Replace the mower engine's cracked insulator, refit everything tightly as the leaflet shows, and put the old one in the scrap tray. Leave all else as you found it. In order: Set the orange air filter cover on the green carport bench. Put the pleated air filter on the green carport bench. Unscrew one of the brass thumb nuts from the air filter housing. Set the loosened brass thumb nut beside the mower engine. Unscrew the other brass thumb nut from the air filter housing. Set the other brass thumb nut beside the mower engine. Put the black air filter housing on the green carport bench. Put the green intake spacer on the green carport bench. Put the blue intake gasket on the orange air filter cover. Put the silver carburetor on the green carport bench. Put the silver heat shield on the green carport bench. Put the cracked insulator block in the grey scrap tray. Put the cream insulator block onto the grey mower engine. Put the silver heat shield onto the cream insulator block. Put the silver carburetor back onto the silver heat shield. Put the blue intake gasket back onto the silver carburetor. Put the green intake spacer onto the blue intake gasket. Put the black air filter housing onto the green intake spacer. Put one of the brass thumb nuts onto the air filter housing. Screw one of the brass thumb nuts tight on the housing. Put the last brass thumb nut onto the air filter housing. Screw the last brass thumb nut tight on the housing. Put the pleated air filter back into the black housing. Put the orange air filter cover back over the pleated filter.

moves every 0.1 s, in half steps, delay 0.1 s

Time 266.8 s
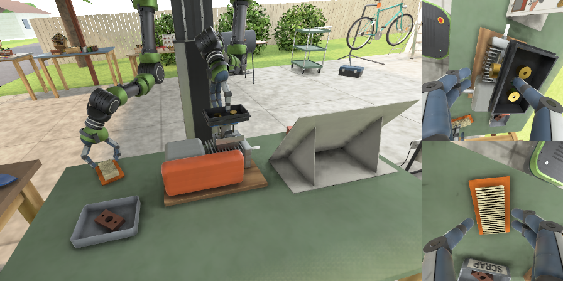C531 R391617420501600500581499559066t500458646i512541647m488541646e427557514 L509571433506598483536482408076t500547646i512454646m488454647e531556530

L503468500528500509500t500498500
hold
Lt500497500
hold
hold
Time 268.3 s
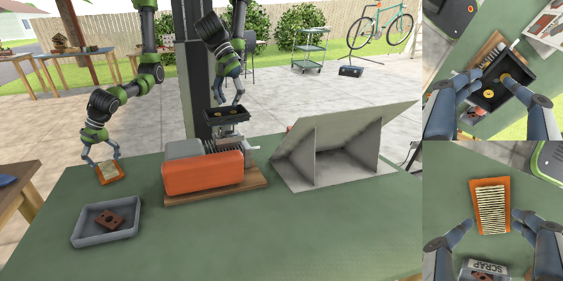C531 R391617420501600500581499559066t500458646i512541647m488541646e427557514 L514565426499600500578501437035t500526645i512474646m488474646e526548510

L522500476498442499500t500498500i500502500m500502500
L517498483498454499500t500494498i500505499m500505499
L514498488500466500500t500498500i500502500m500502500
L509498494500480500500t500498500
L507498497t500494499i500504499m500504499
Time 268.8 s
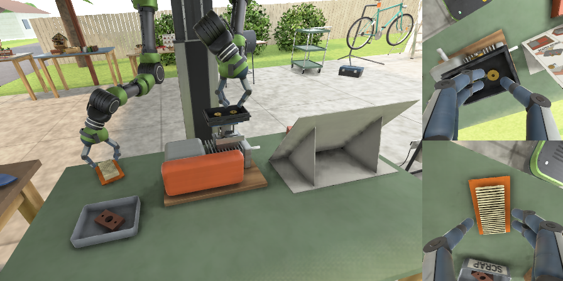C531 R391617420501600500581499559066t500458646i512541647m488541646e427557514 L518565421499600500596500471026t500521644i512478646m488478646e525543502

Lt500500501i500500501m500500501
Lt500496499i500504499m500504499
Lt500503501i500499501m500499501
hold
R502500501 L500502503
R502514501 L500512503
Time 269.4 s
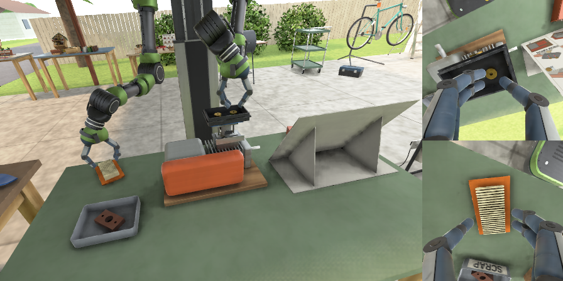C531 R391617420501600500581499559066t500458646i512541647m488541646e427557514 L518565420500600500597500475024t500521645i512480646m488479646e525543501

R502530501 L500524503
R502540501 L500532503
R500540503 L500534503
R500536503 L500524503
R500530503
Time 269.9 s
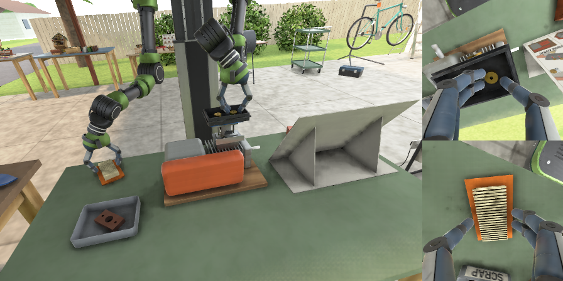C531 R391623420501600501581499559066t500458646i512541647m488541646e427557513 L518570420500600500597500475025t500521645i512479647m488479647e525544502

R502520501
hold
L502500504
hold
hold
hold
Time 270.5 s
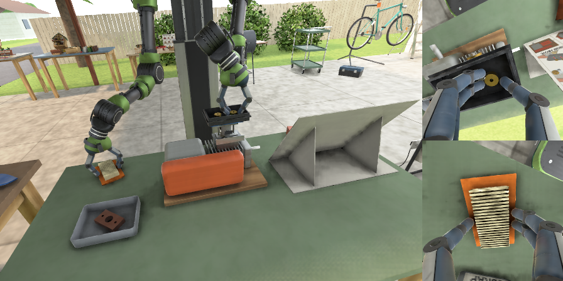C531 R391627420501600500581499559066t500458646i512541647m488541646e427557513 L518571420500600500597500474025t500521645i512479647m488479647e525544503

hold
R500498503
hold
R499498504
hold
R500498503
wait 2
Lt500496500i500505500m500505500
Ri500501500
Lt500496500i500505500m500505500
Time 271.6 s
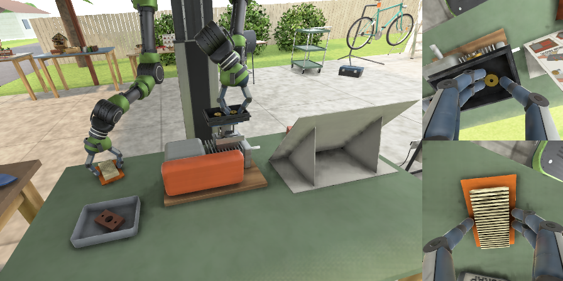C531 R391627420501600500581499559066t500458646i512541647m488541646e427557513 L518571420500600500597500474022t500520645i512481647m488481647e526544503

Lt500499500i500505500m500505500
Lt500495498i500504498m500505498
Lt500482492i500514494m500514494
Lt500472485i500522490m500522490
Lt500470483i500524489m500524489
Li500524489
Lt500472485m500525488
Lt500477489i500520491m500521490
Lt500478490i500519492m500520491
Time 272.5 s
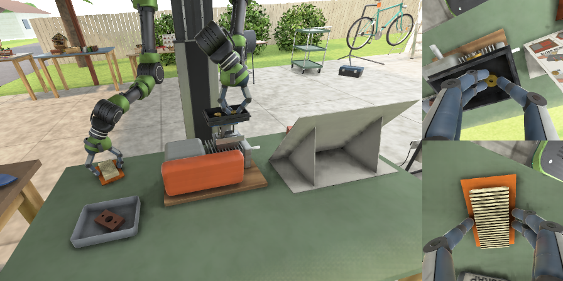C531 R391627420501600500581499559066t500458646i512541647m488541646e427557513 L518572420500600500597500475014t500516644i512485646m488484646e526544503

Lt500475487i500521490m500523489
Lt500480491i500517493m500519492
Lm500518492
L502498501500506500500
L502498501500516500500
L502498501500530500500
L500498500500544500500
L500498500500558500500t500477489i500520491m500520491
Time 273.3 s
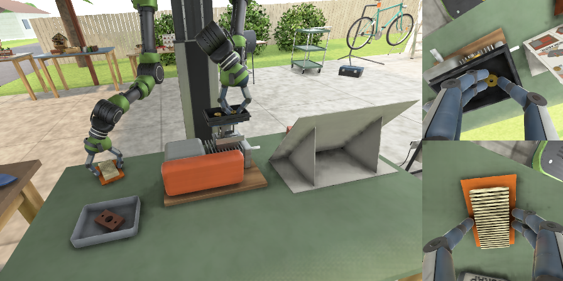C531 R391627420501600500581499559066t500458646i512541647m488541646e427557513 L518572420500600500594500465014t500516644i512485646m488485646e526545504

L500498500500566500500t500475487i500522489m500522490
L502498501499570502500t500474486i500524488m500522489
L502500501499572502500t500474486i500526487m500522489
L503502502499572502500i500524489
L503502502500574500500
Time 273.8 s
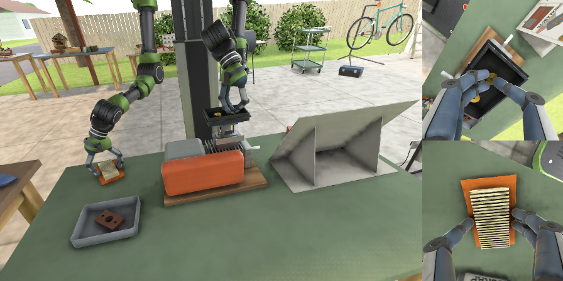C531 R391627420501600500581499559066t500458646i512541647m488541646e427557513 L518571420500600500569500428006t500510641i512486645m488488645e528548509

L502502501498574499500
L502502501498574499500
L502502501500572500500
L502502501500570500500
L502502501499556502500
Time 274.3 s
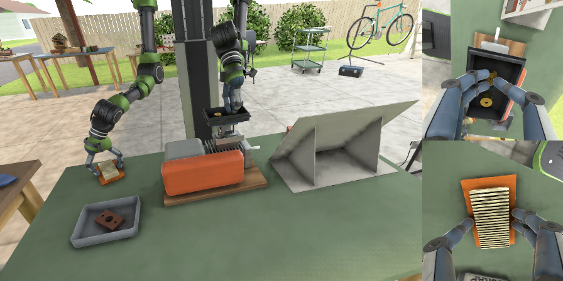C531 R391627420501600500581499559066t500458646i512541647m488541646e427557513 L517571420500600500527500404006t500510641i512486646m488488645e531550513

L504502501499536502500
hold
L504502501500508500500
hold
hold
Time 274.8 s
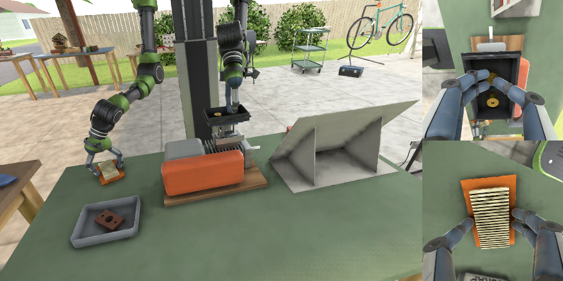C531 R391627420501600500581499559066t500458646i512541647m488541646e427557513 L517571420500600499507499400006t500510641i512486646m488488645e533551514

hold
Rt500505500i500495500m500495500 Lt500481490i500521490m500518491
Lt500493498i500510496m500508497
Rt500505500i500495500m500495500 L504500501t500507503i500498500m500495500
Rt500500499i500495500m500495500 L504498501t500513504i500493501m500491501
Rt500499500i500495500m500495500 L504496501502496501500t500515505i500493501m500489502
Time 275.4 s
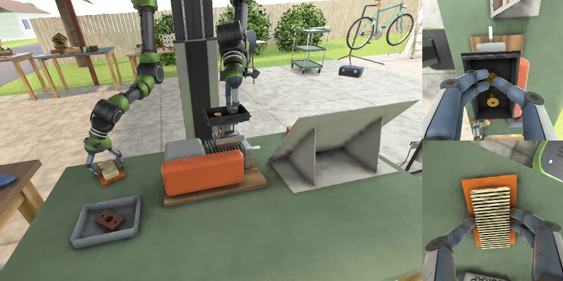C531 R391627420501600500581499559057t500462646i512537647m488536647e427557513 L517571420500600499506499400008t500510642i512484646m488486645e533551515

Ri500495500m500495500 L503492502502488501500t500514504i500494501m500491502
Ri500495500m500501500 L500484503500480500500t500505501i500498500m500496501
Ri500499500m500499500 L499478504500474500500t500500499m500500499
Rt500507499i500496499m500495499 L500478503500472500500m500501500
Rt500514497i500491498m500490498 L500480503500474500500t500498500m500501500
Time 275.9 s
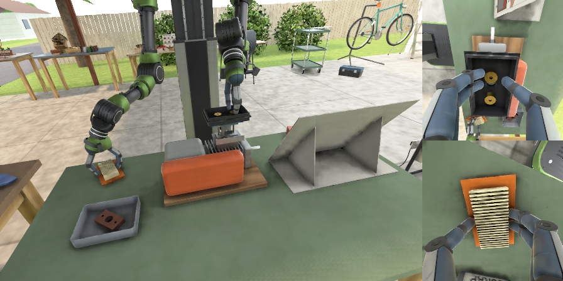C531 R391626420501600500581499559056t500460646i512533647m488534647e427557513 L518568420499600500517500401029t500524645i512478647m488478646e532550513

Rt500517497i500488498m500488498 L499486502500482500500
Rt500514497i500489498m500489498
Rt500516497i500486497m500486497
hold
hold
R500486503 L516478509500494500500t500502500i500498500m500498500
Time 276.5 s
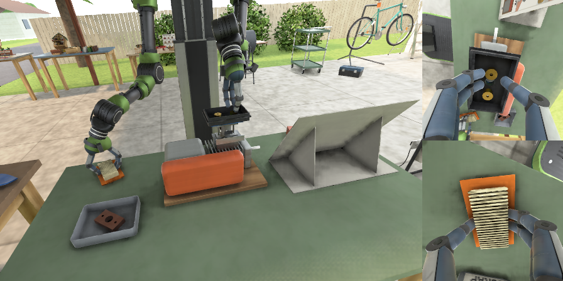C531 R391627420501600500581499559049t500465645i512531646m488531646e427557513 L517566420499600500526500404027t500523646i512478647m488478647e531550512

R502470501 L533460518500486500500
R503438502 L564452535500474500500t500502500i500498500
R506408502500498500500 L589460547500462500500
R516380501500496500500 L608476558500454500500
R525364503500492500500 L617488562500450500500
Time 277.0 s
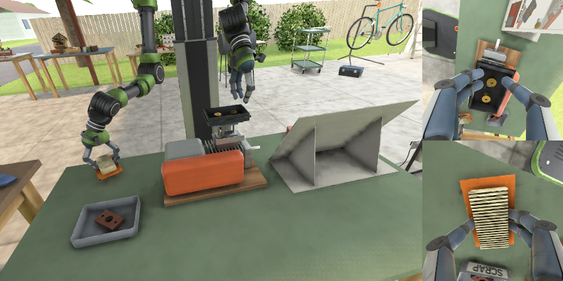C531 R391617420500600500580500559049t500465645i512531646m488531646e427557514 L527560425499600500540500408031t500525646i512476647m488476647e533550512

R539358503500490500500 L619498564501450498500
R552360502500486500500 L619504564501450498500
R568366501500482500500 L619510564503450500500
R579372502500478500500 L619514564502450501500
R595382500498474499500 L619518564500448500500
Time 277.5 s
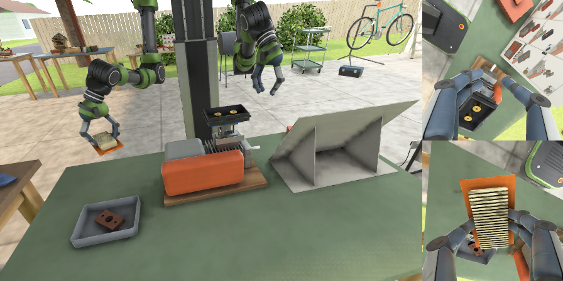C531 R400590420500600500575500566049t500465645i512531646m488531646e428557514 L551560437499600500569500428032t500525646i512476647m488476647e540553520

R607390501498470499500 L619524564501448498500
R618402502498468499500 L619532564501448498500
R626414500498466499500 L618542565501450498500
R634426501498464499500 L616554564501450498500
R638436501498462499500 L613566562501452498500
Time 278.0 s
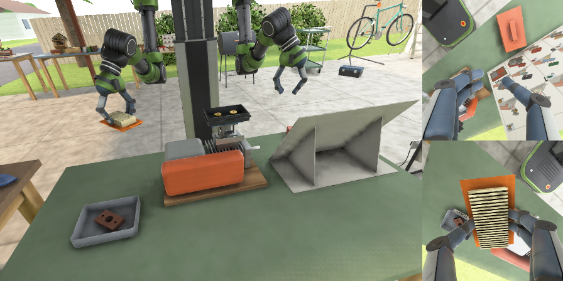C531 R422570420500600498560501580049t500465645i512531646m488531646e432556511 L574566449499600500590501456032t500525646i512476647m488476647e545556528

R643444502498460499500 L606580557501454498500
R645452501498460499500 L597592553501458498500
R645460501497460498500 L584606547501464498500
R647466503497460498500 L569618541500470497500
R648474501497460498500 L552628531498478499500
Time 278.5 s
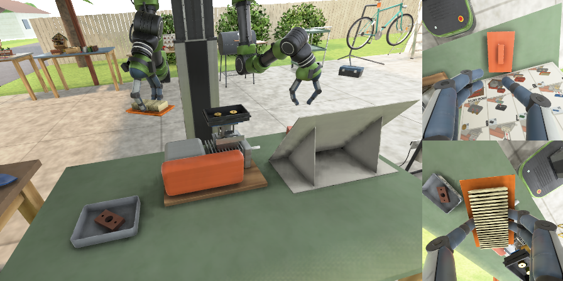C531 R450560419501600497536503593049t500465645i512531646m488531646e438555506 L594584459499600500599501484032t500525646i512476647m488476647e547557536

R650478502497460498500 L534630524498484499500
R650482502497460498500 L521614515
R650486502498458496500 L509590509
R650490502498458496500 L504556505
R648494501498458496500 L500528503500498500500
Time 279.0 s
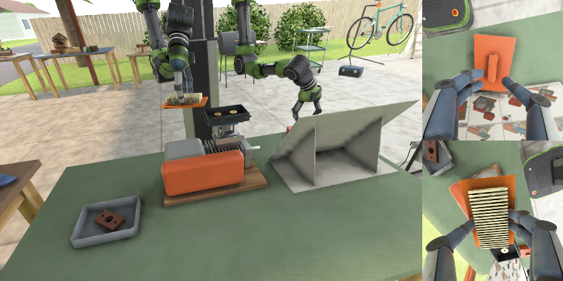C531 R480556419503600495509504600049t500465645i512531646m488531646e447553502 L600607462499600500600501493032t500525646i512476647m488476647e546558541

R647500503498460496500 L499510502
R638506501498462496500
R609518501497470498500
R575530501497478498500
R538528502
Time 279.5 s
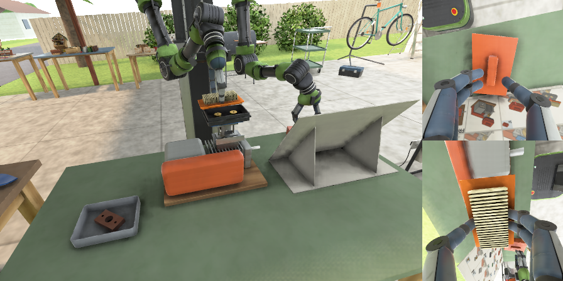C531 R507558419505600495484506598049t500465645i512531646m488531646e457549498 L601609463499600500600501494032t500525646i512476647m488476647e546558541

R515518503
hold
R499500502501500498500
hold
hold
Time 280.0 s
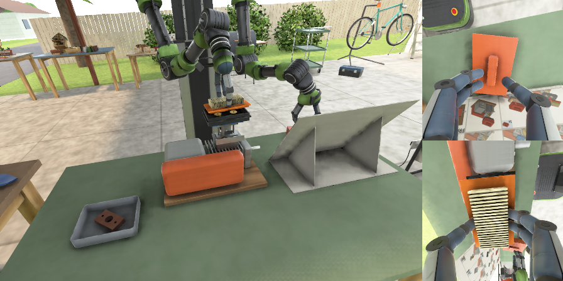C531 R511561419506600495480506598049t500465645i512531646m488531646e458549499 L601609463499600500600501494032t500525646i512476647m488476647e546558541

hold
hold
R496498502 L496498502
R494498501 L494498501
hold
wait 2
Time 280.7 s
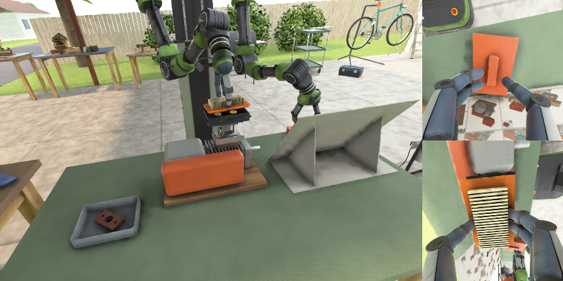C531 R511561419506600495480506598049t500465645i512531646m488531646e458549498 L600609462499600500600501494032t500525646i512476647m488476647e546558541

R498500503 L497514500
R499502504497500500500 L496530499
R499508504 L496540499
R499514504 L497540500
R499514504 L499536502
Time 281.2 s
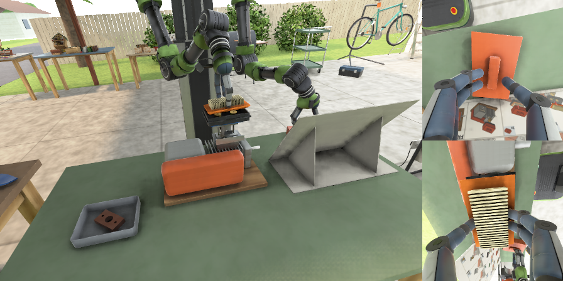C531 R511562419506600494480507598049t500465645i512531646m488531646e458549499 L600614462499600500600501494032t500525646i512476647m488476647e545558541

R497512505 L499530502
R494506508 L498520503
R490502510 L499510502
R489500509
R489500505500502503500
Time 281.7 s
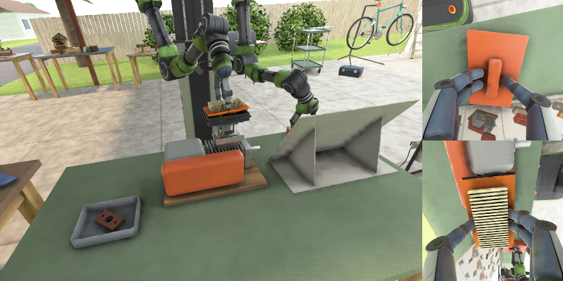C531 R510564420506600494480507598049t500465645i512530646m488530646e457550501 L600619462499600500600501494031t500525646i512476647m488476647e545558541

R492502504503502507500
R495504504503502509500 Lt500501500
R496506502506500509500
R496508502507500507500
R494508501511500505500 Lt500502500
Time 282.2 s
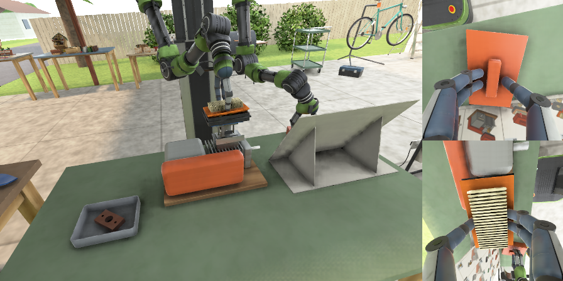C531 R510564420502600495480505598049t500464645i512530646m488530646e457550500 L600619462499600500600501494031t500524645i512476647m488476647e545558541

R496508499512500504500
R497506498
R498504499
R498502499
hold
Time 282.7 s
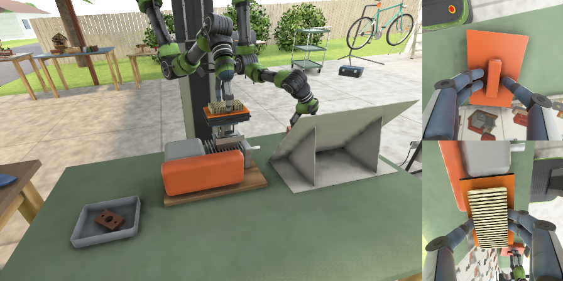C531 R510565419500600501480499598049t500464645i512530646m488530646e459548497 L600619462499600500600501494032t500525645i512476647m488476647e545558541

hold
hold
Rt500509499i500494499m500494499 Lt500496500i500505500m500505500
R497498500t500499500i500499500m500499500
R497496500t500498500i500501500m500501500 Lt500496500i500505500m500505500
R497494500t500497500i500502500m500502500 Lt500496500i500505500m500505500
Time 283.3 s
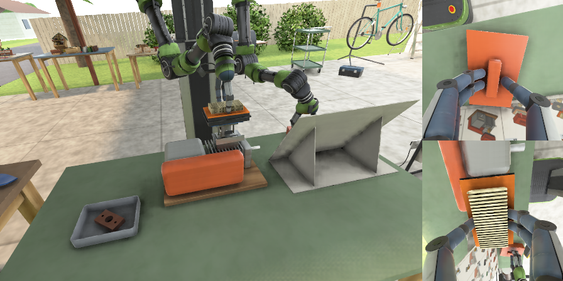C531 R510566419500600501480499598051t500463645i512531646m488531646e459548497 L600619462499600500600501494025t500522645i512480647m488480647e545558541

R497490500t500497500i500504500m500504500 Lt500496500i500505500m500505500
R497486500t500494500i500509500m500509500 Lt500496500i500505500m500505500
R498480503t500496500 Lt500496500i500505500m500506500
R498476503t500499500 Lt500496499i500503499m500504499
R499476502 Lt500486494i500511495m500511495
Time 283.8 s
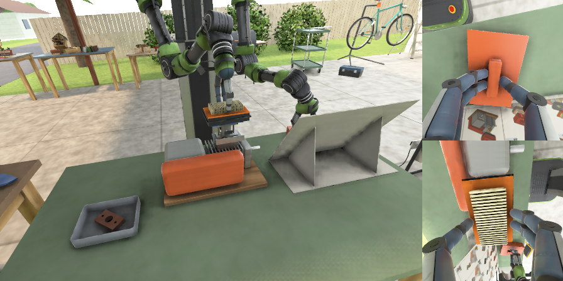C531 R510563419500600501480499598065t500457645i512539646m488539646e460547496 L600619462499600500600501494017t500519646i512485647m488485647e545558541

R499480502 L499500502t500477489i500517492m500518492
R499486502 Lt500475487i500519491m500520490
Li500520491m500520491
hold
hold
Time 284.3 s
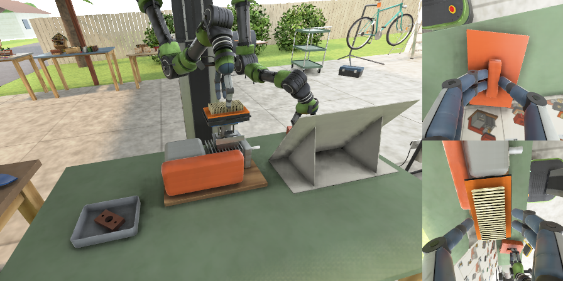C531 R510560419500600501480499598065t500458645i512540646m488540646e461547495 L600619462499600500600501494014t500517644i512486646m488486646e545558541

hold
R491476503500502500500 L499486502
R478454504500504500500 L497472500
R449436503500510500500 L497442500
R419432504500516500500 L496414499500502497500
R391442507500522500500 L490386498500504497500
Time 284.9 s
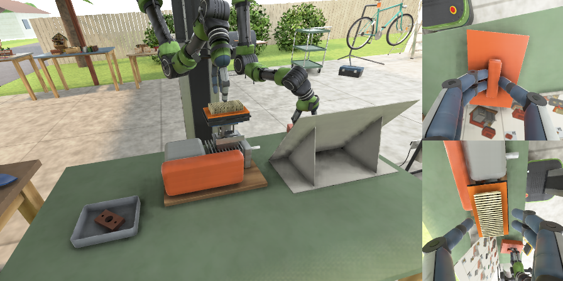C531 R506554419500600501483499599065t500458645i512540646m488540646e461546494 L600614462499600500600501494014t500517644i512486646m488486646e545558541

R374458510500526500500 L483370496500506500500
R367474509500528500500 L477362491500508500500
R364484510500528500500 L469360488500512500500
R364490510499528502500 L458364483500516500500
R363496512500528503500 L449368479502522501500
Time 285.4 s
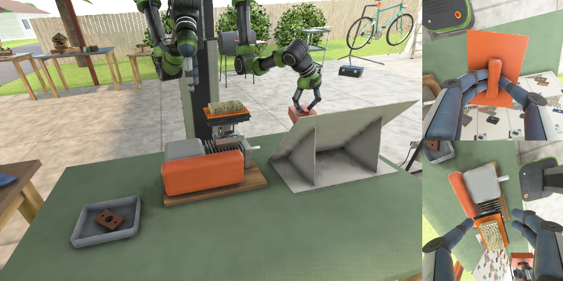C531 R482547420501600501501499600065t500458645i512540646m488540646e453548494 L596588460500600500599500489014t500517644i512486646m488486646e546558539

R361498510500528503500 L439374472502526501500
R361500510500528500500 L430380468502530501500
R366502511500528500500 L419388463502534501500
R374508510500526500500 L408398458499538502500
R399516508499520502500 L398408453499542502500
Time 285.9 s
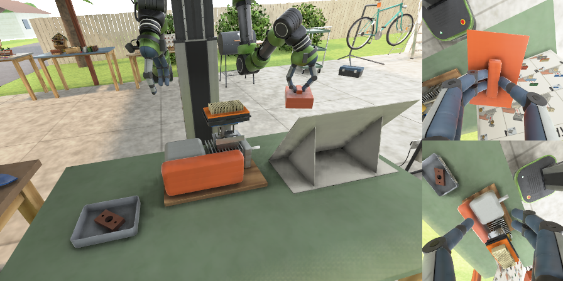C531 R455547422501600500520499598065t500458645i512540646m488540646e442552498 L583564454500600500595500470014t500517644i512486646m488486646e547556530

R429526507499514502500 L392418452499544502500
R459522506 L389430449502546501500
L386440447502548501500
L384452446500548503500
L384460446499550502500
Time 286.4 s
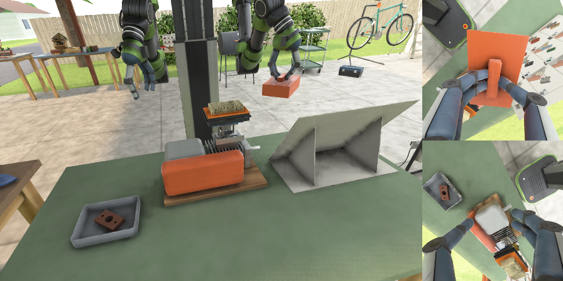C531 R443550423501600500528500596065t500458645i512540646m488540646e437554502 L562550444500600501581500442014t500517644i512486646m488486646e544553518

L384468446499550502500
L381472446499550502500
L381478446499548502500
L382484445499548502500
L382488445499548502500
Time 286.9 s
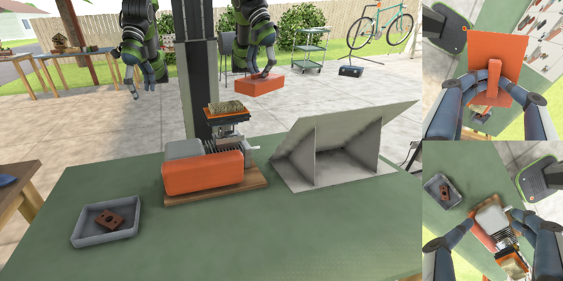C531 R443550423500600500528500596065t500458645i512540646m488540646e437554502 L538544432500600501557501418014t500517644i512486646m488486646e536549509

L384492446500550500500
L386498447499548502500
L392506452499546502500
L414520462499536502500
L442530474499524502500t500477489m500521490
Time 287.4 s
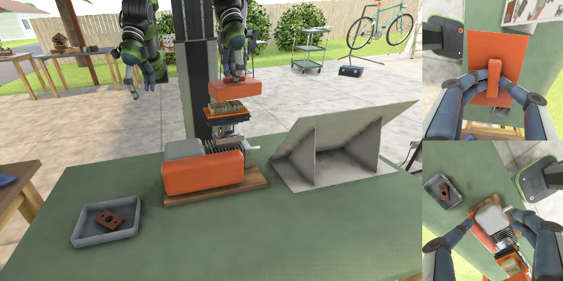C531 R443551423500600500528500596065t500458645i512540646m488540646e437554502 L516544421500600501528501404014t500517644i512486646m488486646e528544502

L469528488
L488516496499506502500
L497506500
hold
hold
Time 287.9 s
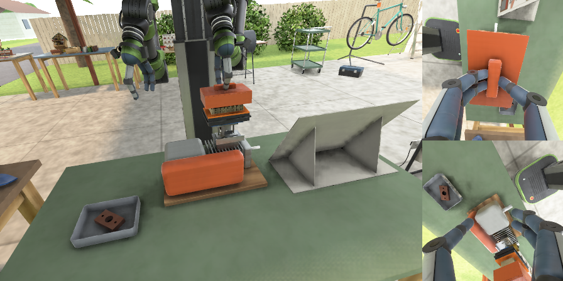C531 R443550423501600500528500596065t500458645i512540646m488540646e437554502 L510548419499600501520501402014t500517644i512486646m488486646e526544502

hold
hold
hold
R503498502 L502498504
R505498503 L504498505
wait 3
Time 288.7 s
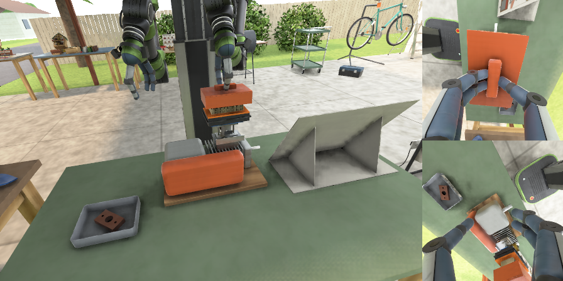C531 R443550423501600500528500596065t500458645i512540646m488540646e437554502 L510548419499600501520501402014t500517644i512486646m488486646e526544502

hold
L503502507496500502500
L505506513492500504500
L507510517489500505500
L509512518487500505500
L507512517487500505500
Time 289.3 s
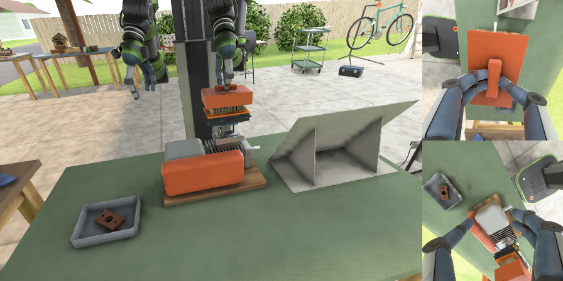C531 R443551423501600500528500596065t500458645i512540646m488540646e437554502 L511549420498600497520498402014t500517644i512486646m488486646e527546505

L507512517488500504500
L505516513491500503500
L503518509
L500520503
L501518498
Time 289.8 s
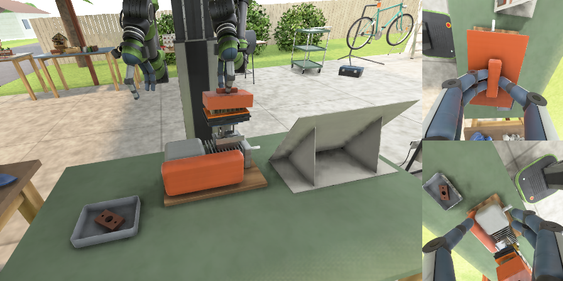C531 R443550423501600500528500596065t500458645i512540646m488540646e437554502 L512553422495599490520492402014t500517644i512486646m488486646e530550512

L497512493
L495506489
L490500490
L490500493501500496500
L489504495504500491500
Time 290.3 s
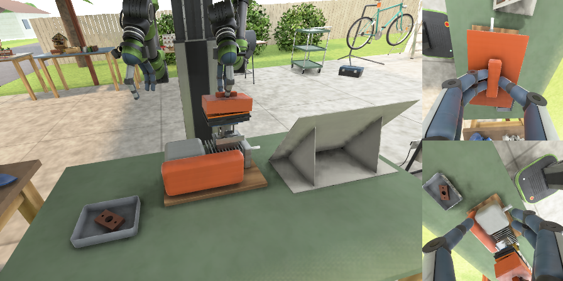C531 R443550423501600500528500596065t500458645i512540646m488540646e437554502 L511555420495599490520492402014t500517644i512486646m488486646e530550512

L491508496508500489500
L492508494511500491500
L497508493512500496500
L500506493514500500500
L503506492513500502500
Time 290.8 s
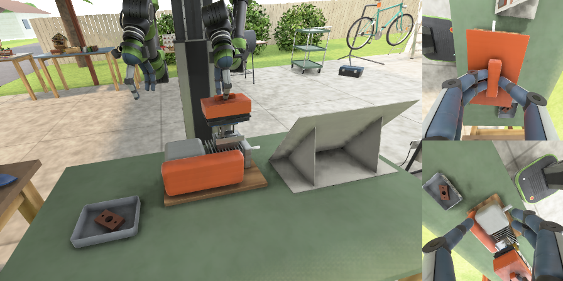C531 R443550423501600500528500596065t500458645i512540646m488540646e437554502 L510557419501600497520497402014t500517644i512486646m488486646e527548509

L503502495510500502500
hold
L502498501
hold
hold
L502502504
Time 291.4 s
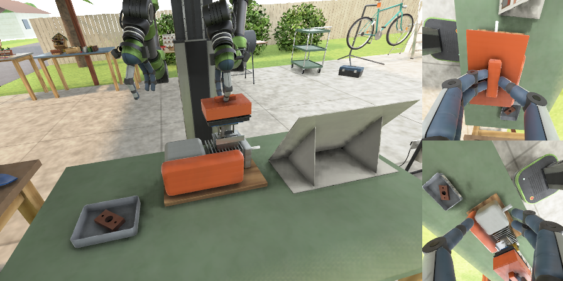C531 R443550423501600500528500596065t500458645i512540646m488540646e437554502 L510558418500600503520503402014t500517644i512486646m488486646e527546505

L503504507
L503508507
L501508506
L502510504t500478490i500521490
L500510503
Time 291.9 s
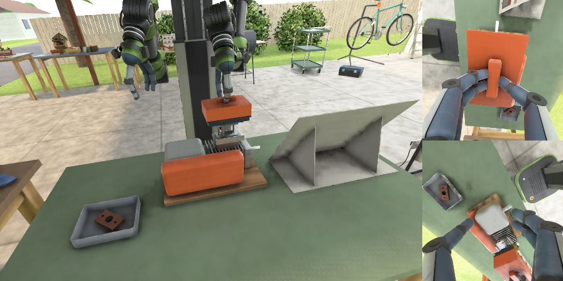C531 R443550423501600500528500596065t500458645i512540646m488540646e437554502 L510559419500600503520503402014t500517644i512486646m488486646e528546506

hold
hold
L500504503
L500500503
hold
hold
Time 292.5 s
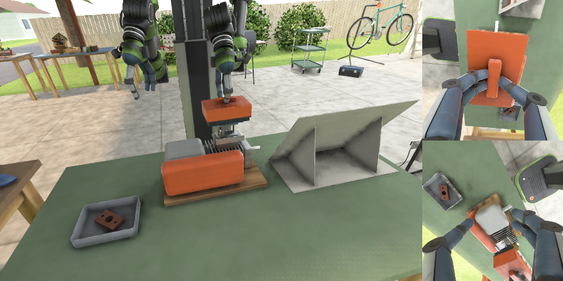C531 R443551423501600500528500596065t500458645i512540646m488540646e437554502 L510559419500600502520502402014t500517644i512486646m488486646e528547507

hold
L499496504
L500492503
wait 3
L500492503t500488496i500511496m500511496
L500490503t500499500i500501500m500501500
